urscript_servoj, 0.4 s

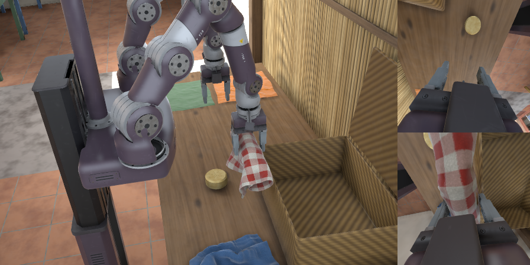R joints -23 40 -7 130 0 16 -66, 369 -59 274, 1 1 -100, 100 -3 1, 71. L joints 6 19 9 137 -1 16 -97, 321 219 311, -1 0 -100, -100 3 1, 69. Torso joints 889. Base. Camera 120 -1064 1011, 8 83 -54, 99 -15 -8
servoj([-0.3977, 0.7048, -0.1221, 2.2619, 0.0081, 0.2863, -1.1554]) # right
rq_move(63) # right
servoj([0.1092, 0.3369, 0.1484, 2.3877, -0.0205, 0.2765, -1.6874]) # left
rq_move(69) # left
set_torso([0.889])
set_base([0.000, 0.000, 0.0000])

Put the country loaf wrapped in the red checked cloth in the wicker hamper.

servoj([-0.3797, 0.7069, -0.1229, 2.2556, 0.0091, 0.2913, -1.1743]) # right
rq_move(69) # right
set_base([0.000, 0.000, -0.0002])
